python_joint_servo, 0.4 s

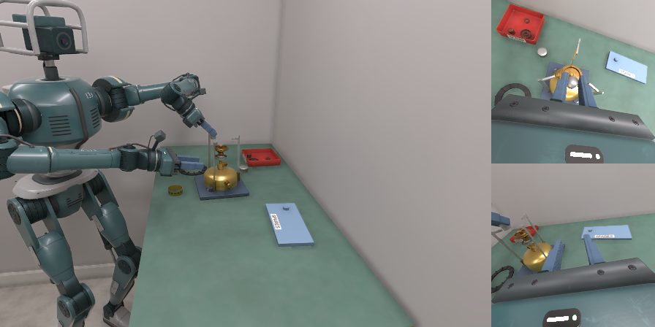R joints 89 25 -103 98 -3 -19 -85, 561 97 203, 58 79 -21, 81 -59 0, 40. L joints 105 56 -94 123 -122 107 105, 473 307 236, 51 50 -70, 70 -71 0, 20. Torso joints 405. Base. Camera 1136 -637 590, -44 81 -38, 87 49 4
right.servo_j([1.558, 0.435, -1.792, 1.714, -0.052, -0.340, -1.488])
right.gripper.move(0.040)
left.servo_j([1.825, 0.972, -1.641, 2.154, -2.133, 1.870, 1.829])
left.gripper.move(0.020)
torso.move(0.405)
base.move(0.000, 0.000, 0.000)

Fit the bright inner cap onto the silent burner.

right.servo_j([1.557, 0.435, -1.791, 1.715, -0.053, -0.341, -1.489])
left.servo_j([1.771, 1.010, -1.674, 2.090, -2.211, 1.769, 1.772])
left.gripper.move(0.000)
